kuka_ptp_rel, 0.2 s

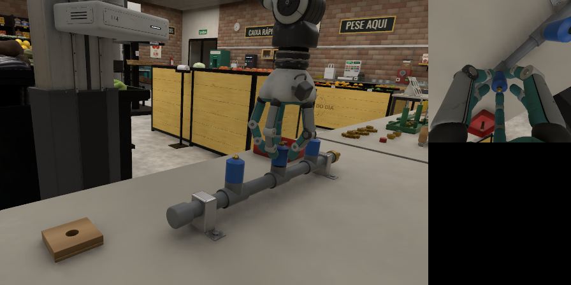R joints 14 75 53 0 53 -168, 737 -166 98, 0 0 -100, -90 44 0, 41, tips 0 -28 147, 28 -9 147, 17 23 147, -16 23 146, -27 -9 146. Torso joints 823. Camera 874 -692 243, -46 85 -26, 87 49 6

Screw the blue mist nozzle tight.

GRIP(39.9)
SET_thumb({thumb_x 0.0, thumb_y 1.0, thumb_z 0.0})
